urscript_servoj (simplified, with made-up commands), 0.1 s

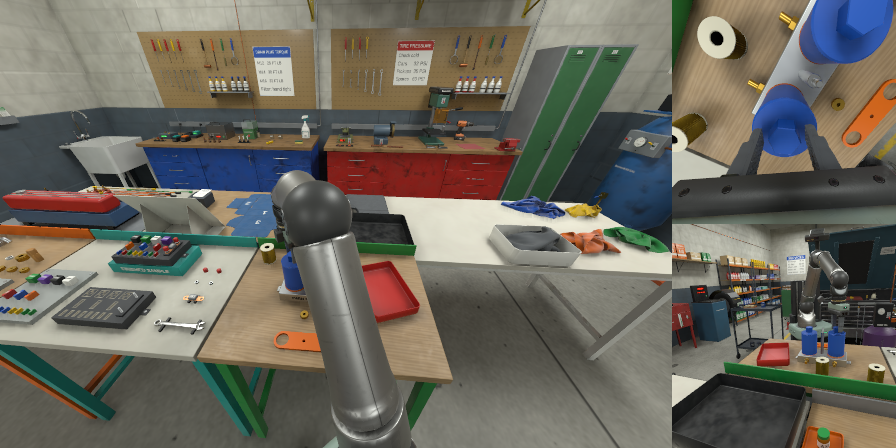R joints 6 28 -6 88 3 64 -99, 586 -94 182, 0 0 -100, -100 5 0, 48. Torso joints 512. Base. Camera 7 101 694, 70 -46 -55, -54 -84 0
servoj([0.0996, 0.4952, -0.1002, 1.5320, 0.0558, 1.1161, -1.7303])
rq_move(144)
set_torso([0.512])
set_base([0.000, 0.000, 0.0000])

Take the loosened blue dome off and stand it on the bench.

servoj([0.0019, 0.5024, -0.2372, 1.5326, 0.1276, 1.1198, -1.2703])
set_base([0.000, 0.000, 0.0001])
